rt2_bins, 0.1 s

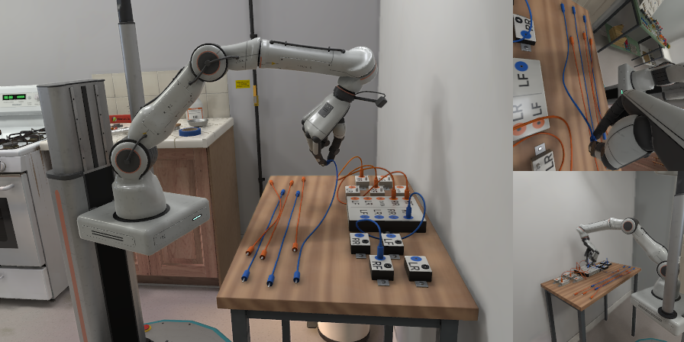R 542 319 1003, -14 44 -89, -59 -76 -28, 0, tips 21 54 175, 23 81 177, 9 64 88, -14 61 80, -31 59 73. Base. Camera 1008 -888 1347, -49 83 -28, 87 50 -6

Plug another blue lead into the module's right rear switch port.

0 139 122 129 124 117 137 255 128 128 128 128 128 128 128 128 128 128 128 128 128 128 128 128 128 128
